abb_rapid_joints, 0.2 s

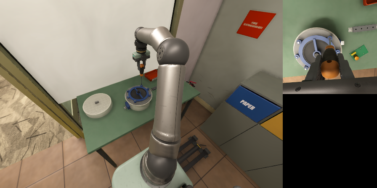R joints 41 33 29 74 -16 77 -10, 576 -226 297, 0 -1 -100, -4 -100 1, 31. Torso joints 511. Base. Camera 1 110 723, 59 -34 -73, -50 -86 0
MoveAbsJ [40.9,32.5,29.1,74.1,-16.0,77.2,-10.0], vmax, fine, tool0;
g_MoveTo 30.9;
Set_torso [511.4];
Set_base [0.0,0.0,0.0];

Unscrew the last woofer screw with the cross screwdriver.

MoveAbsJ [44.5,33.8,34.8,74.3,-19.3,77.5,-38.6], vmax, fine, tool0;
g_MoveTo 21.2;
